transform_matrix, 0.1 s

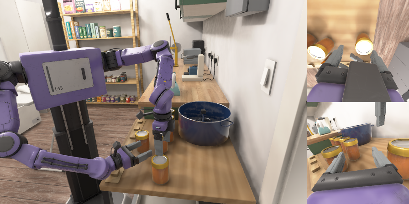R 435 181 89, 3 100 0, 100 -3 0, 82. L 547 205 157, -1 0 -100, 52 -85 -1, 86. Base. Camera 1022 -178 586, -75 55 -36, 60 80 -5
right matrix: 0.003 1.000 0.028 0.435 0.001 -0.028 1.000 0.181 1.000 -0.003 -0.001 0.089; gripper: 0.082
left matrix: 0.852 0.524 -0.005 0.547 0.524 -0.852 0.003 0.205 -0.003 -0.006 -1.000 0.157; gripper: 0.086
base: 0.000 0.000 0.000

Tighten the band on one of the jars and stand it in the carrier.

right matrix: 0.003 1.000 0.027 0.434 0.001 -0.027 1.000 0.182 1.000 -0.003 -0.002 0.089
left matrix: 0.736 0.677 0.000 0.554 0.677 -0.736 -0.004 0.180 -0.003 0.003 -1.000 0.144
